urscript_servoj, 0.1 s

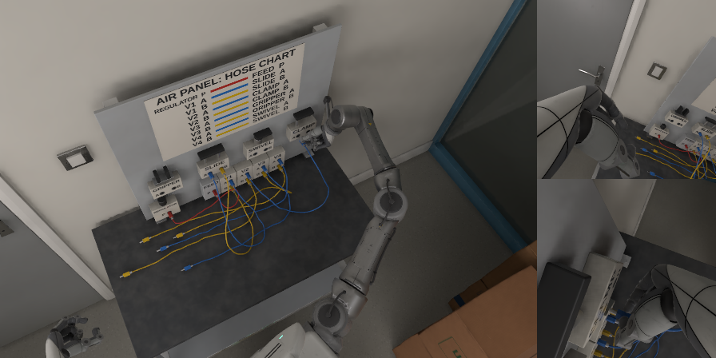R joints 81 95 -81 53 -57 84 -86, 618 -621 215, 50 68 -54, -14 -55 -83, 0, tips 18 39 122, 19 62 123, 7 48 68, -11 47 60. L joints 99 110 -61 108 -53 60 -116, 463 277 449, 15 -79 -59, -97 -24 8, 13, tips 16 -30 122, 18 -72 123, 7 -47 80, -11 -43 71. Torso joints 526. Base. Camera 10 137 1598, 36 -35 -87, -66 -75 2
servoj([1.4134, 1.6503, -1.4096, 0.9192, -0.9953, 1.4743, -1.5053]) # right
rq_move(255) # right
set_thumb([0.018, 0.039, 0.122]) # right
set_index([0.019, 0.062, 0.123]) # right
set_middle([0.007, 0.048, 0.068]) # right
set_ring([-0.011, 0.047, 0.060]) # right
servoj([1.7304, 1.9210, -1.0689, 1.8899, -0.9212, 1.0461, -2.0179]) # left
rq_move(223) # left
set_thumb([0.016, -0.030, 0.122]) # left
set_index([0.018, -0.072, 0.123]) # left
set_middle([0.007, -0.047, 0.080]) # left
set_ring([-0.011, -0.043, 0.071]) # left
set_torso([0.526])
set_base([0.000, 0.000, 0.0000])

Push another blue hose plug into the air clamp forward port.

servoj([1.4128, 1.6274, -1.4078, 0.8827, -0.9927, 1.4760, -1.5166]) # right
set_thumb([0.021, 0.046, 0.119]) # right
set_index([0.020, 0.056, 0.120]) # right
set_middle([0.007, 0.049, 0.067]) # right
set_thumb([0.017, -0.030, 0.123]) # left
set_middle([0.007, -0.047, 0.079]) # left
set_ring([-0.011, -0.044, 0.070]) # left
set_base([0.000, 0.000, 0.0002])
